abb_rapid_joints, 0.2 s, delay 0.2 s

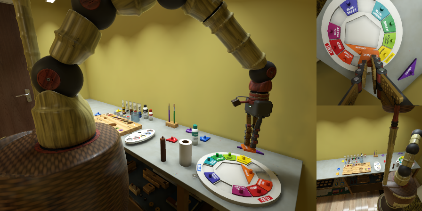R joints 25 33 32 68 0 48 13, 644 -279 135, -2 1 -100, 62 78 0, 9. Torso joints 337. Base. Camera 18 -541 446, 54 80 -25, 82 -56 -3
MoveAbsJ [24.8,33.0,32.0,67.9,0.4,47.9,13.3], vmax, fine, tool0;
g_MoveTo 9.2;
Set_torso [337.2];
Set_base [0.0,0.0,0.0];

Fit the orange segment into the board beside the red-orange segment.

MoveAbsJ [29.1,42.8,31.2,60.9,0.1,45.1,19.7], vmax, fine, tool0;
g_MoveTo 0.3;
